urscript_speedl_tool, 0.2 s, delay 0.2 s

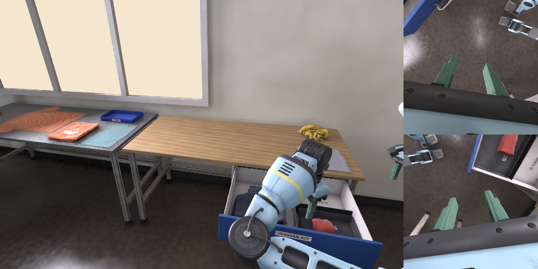R 734 556 700, 0 100 0, -27 0 96, 51. L 313 558 574, 0 100 0, 39 0 -92, 49. Base. Camera 1031, -1 44 90, 100 3 0

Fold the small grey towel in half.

speedl(in_tool([0.000, 0.000, 0.000, 0.00, 0.00, 0.00]), a=5) # right
rq_move(137) # right
speedl(in_tool([0.000, 0.000, 0.000, 0.00, 0.00, 0.00]), a=5) # left
rq_move(141) # left
set_base([-0.006, -0.121, 0.14])
